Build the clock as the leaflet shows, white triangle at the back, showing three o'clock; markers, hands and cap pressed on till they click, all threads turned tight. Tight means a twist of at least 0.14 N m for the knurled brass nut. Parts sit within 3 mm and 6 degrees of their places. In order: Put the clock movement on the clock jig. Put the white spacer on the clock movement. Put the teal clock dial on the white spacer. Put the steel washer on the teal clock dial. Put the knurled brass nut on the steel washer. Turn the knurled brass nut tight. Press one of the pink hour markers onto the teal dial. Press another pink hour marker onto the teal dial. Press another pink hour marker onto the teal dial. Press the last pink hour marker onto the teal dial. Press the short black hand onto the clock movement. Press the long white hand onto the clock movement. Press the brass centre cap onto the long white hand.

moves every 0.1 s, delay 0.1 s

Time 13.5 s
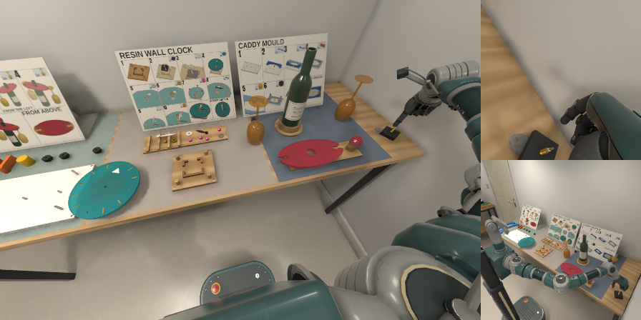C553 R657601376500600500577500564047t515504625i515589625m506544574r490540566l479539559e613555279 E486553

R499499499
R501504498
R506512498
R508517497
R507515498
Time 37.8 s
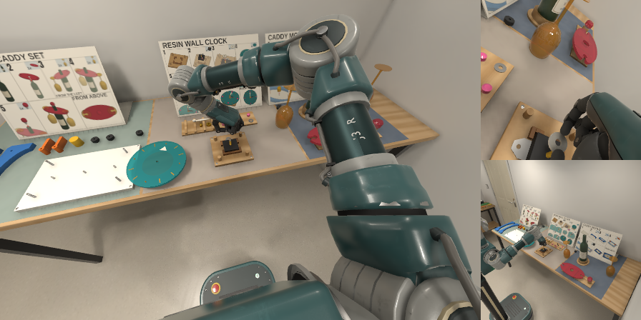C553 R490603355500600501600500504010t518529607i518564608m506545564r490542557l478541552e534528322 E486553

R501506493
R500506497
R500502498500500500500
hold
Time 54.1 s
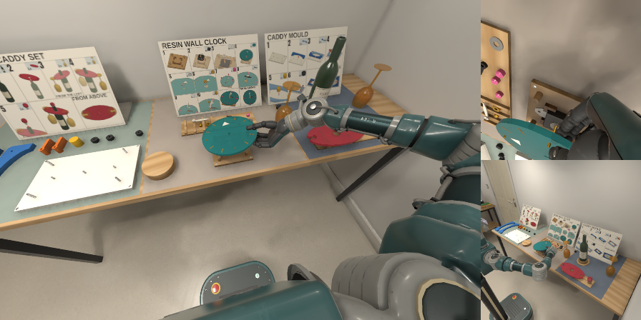C553 R507598357401499513499600500001t515538624i519554624m505555624r488555621l473554608e608553289 E486553

hold
R498502498500501501500
R498505497500503501500
R499507497
R500506498m500492497
R500506499
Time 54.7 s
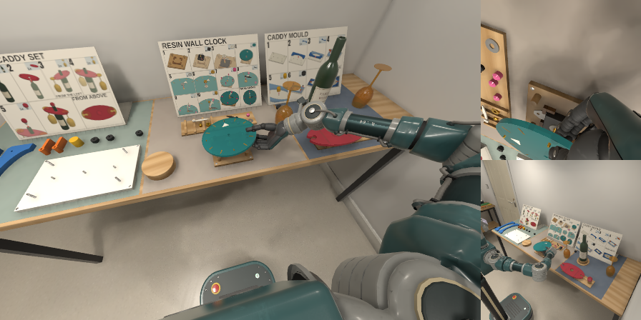C553 R507600356401498515498600500001t515538624i519554624m505555624r488555621l473554608e608553289 E486553

R499506499
R499507499500500500500
R499507499
R499507499
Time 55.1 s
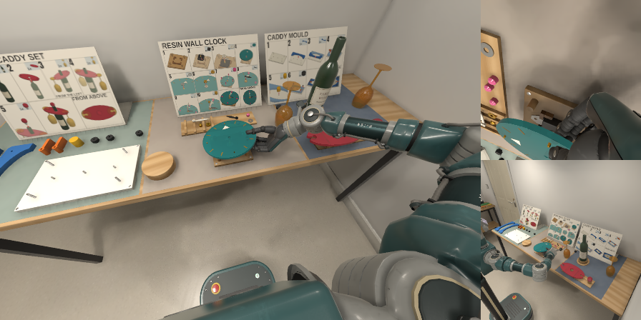C553 R507604356401498516498600500002t515538624i519554624m504555624r488555621l473554608e608554290 E486553

R499507498
R499507498
R499506499
R499504499
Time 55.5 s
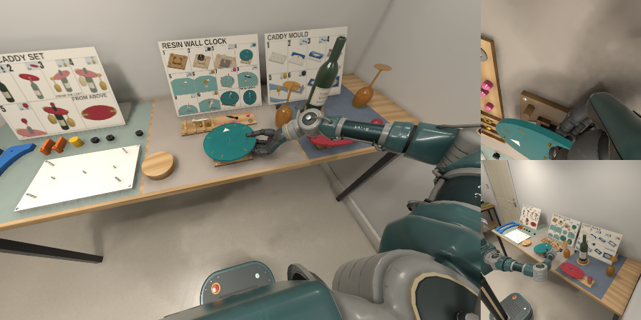C553 R507607356401498516498600500001t515538623i519554624m504555624r488555621l473554608e607556290 E486553

hold
hold
hold
R499499498499500493500t505535480i500482492m500494498e498490505
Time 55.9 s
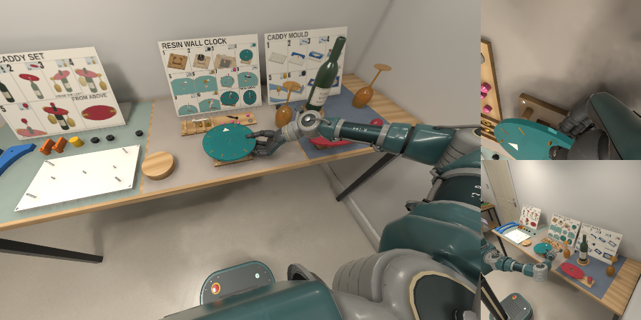C553 R507608356401498516498600500001t515538623i519555624m504555624r488555621l473554608e607556290 E486553

R499500498498500487500t504528486i501486495m500496499r500499499l500501501
R498500499498500483500t502524489i499490496m500497499
R499502499497500483500t501521491i495494498m500497499r500499499
R499501500497501482500t500518492m500497499l501498499
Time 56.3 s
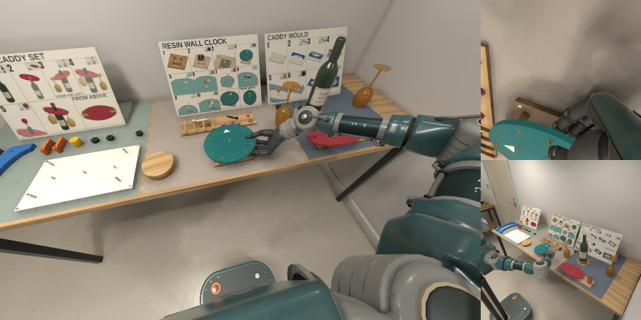C553 R507610356402514515513599498002t516538623i524556625m504556625r488556621l473556609e605551293 E486553

R498502499497501482500t500515494i499490497r500499500
R497501499497500483500t500513495i499489496e481479517
R498502499497500484500t500512495i499490496m501497499
R499501499498500489500t500513495i499492497m501498499
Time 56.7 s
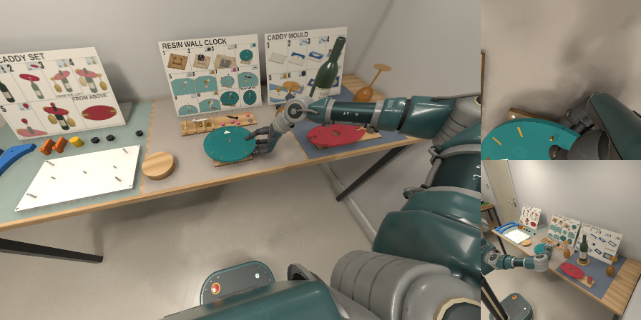C553 R507611356409538515537593494003t516539623i522557626m504556626r488557621l472558610e599543299 E486553

Rt500513495l502496499
Rt500513496i499493498m500499500
Rr500499500
R499499499500500500500l503495498
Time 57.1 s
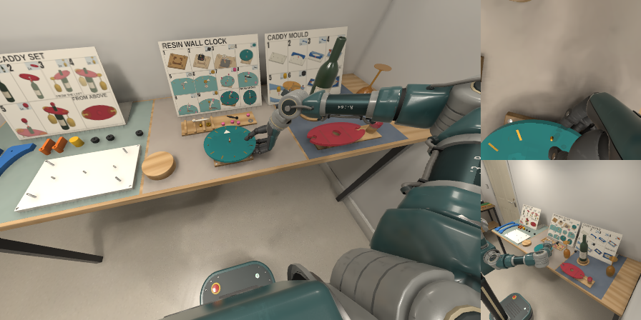C553 R507612356412546515545589493004t515537623i522557626m504556626r488557621l472560610e597540301 E486553

Rt500513496
hold
Rl502497499
Rt500511497i499494498l502498499
Rt500504499i500497499m500499500l501499500
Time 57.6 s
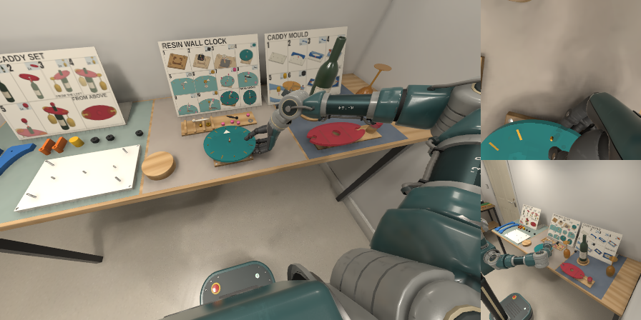C553 R507612356412545515544589493004t515537623i521557626m504556626r488557622l473559609e597540301 E486553

Rt500499500i500501500m500501500r500501500l500499500
Rt500499500l500501500
Rt500498500i500502500m500502500r500502500l500501500
Rt500498500i500502500m500503500r500503500l500502500
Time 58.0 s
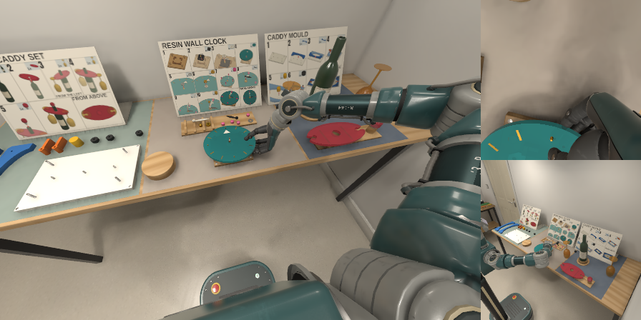C553 R507612356412545515545589493007t515535624i521559626m504557626r487558622l473561610e597540301 E486553

Rt500497500i500504500m500504500r500504500l500503499
Rt500497500
hold
Rt500501500l501500500
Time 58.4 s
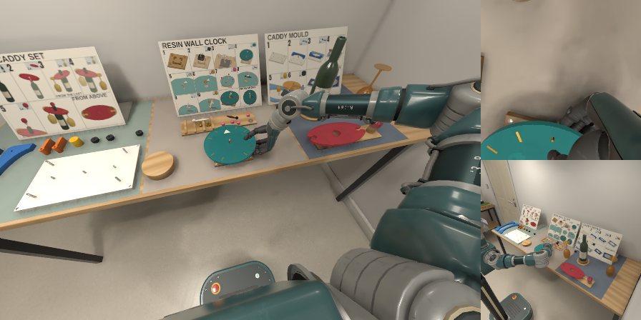C553 R507612356412546515545589493014t515532624i521562626m504561626r487562622l473565609e597540301 E486553

R500499499
R504500498500500499500l501499500
R510501497l500498500
R517500495499500499500e513511489
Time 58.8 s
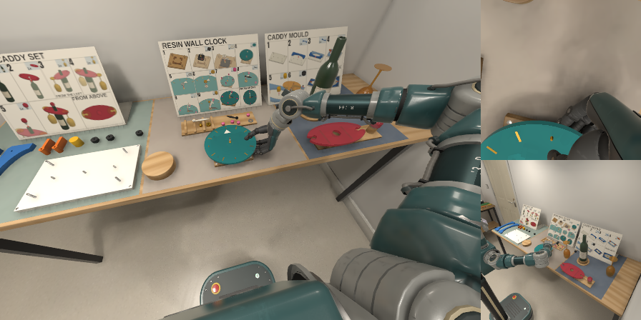C553 R508612356413546515546589493014t515533624i521563626m504561626r487562622l473566609e597540300 E486553

R523500494499500499500l500498500e516512485
R524500494l500498500e515508484
R521499495m500501500l499500500e513505485
R513499497t500499500m500502499r500501500e509505490
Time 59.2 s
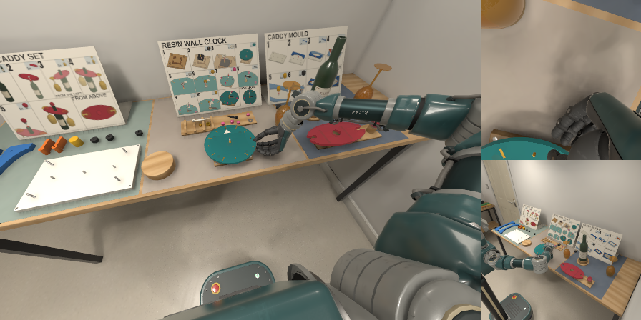C553 R517612354413547514546588492014t515533624i521563626m504561626r487562622l473564609e603543295 E486553

Rt500498500
R500500499l500501500
Rt500498501
hold
Rt500497501i499504500m500498499
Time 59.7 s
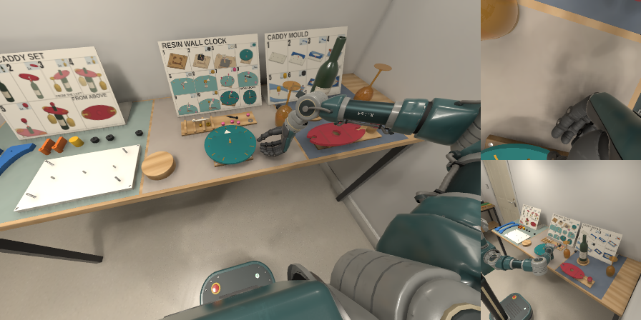C553 R520612354413547514546588492017t515531624i521563626m504563625r487563622l473565609e605544292 E486553

Rt500486502i498517502m501487489r501492495l501497499
Rt500471502i496532501m501479470r502478477l505483490
Rt500463499i495536498m501485460r502476459l507472471
Rt501470496i496526495m501493463r501488456l506477460
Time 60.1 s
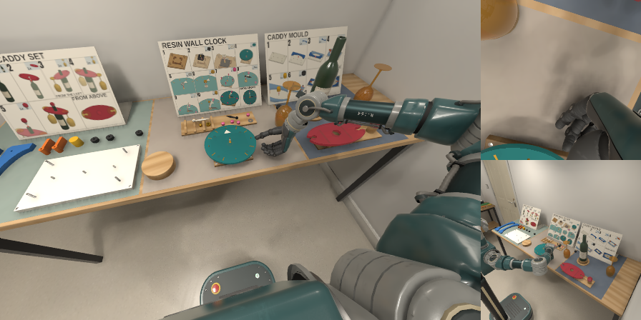C553 R520612354413547515546588492037t515511627i519582629m505546605r489547608l476554604e605544292 E486553

Ri498522495m501500479r500498471l501491462
Ri497524494m501500491r500503487
Ri497527493m500500496r501500497l500501493
Ri497530491m500500498r501500498l501500498
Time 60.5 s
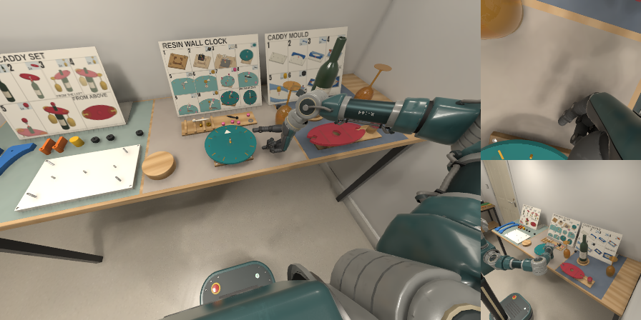C553 R519611355413546515546589493062t515488623i517587628m506543576r490541570l478539561e605544293 E486553

Ri496532488r500500498l500500499
Ri496535486r500500498l500500499
Ri496535485r500500498l500501499
Ri497537484r500500498
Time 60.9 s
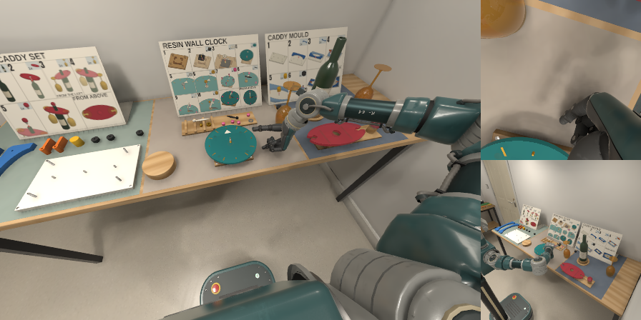C553 R519610355412546515545589494063t515488623i516590628m506543574r490541568l479538560e605544293 E486553

Ri497538482
Ri497540481
Ri497541479
Ri497542478
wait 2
